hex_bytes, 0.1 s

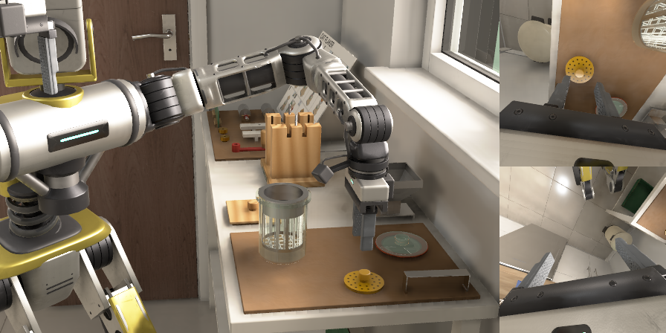R -307 220 808, 0 100 0, 70 0 72, 110. L 198 545 1040, 0 100 1, -10 -1 99, 44. Base. Camera 1409, 0 37 93, 100 0 0

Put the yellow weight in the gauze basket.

8008008008008008000007F07ED82E800800800997800800800
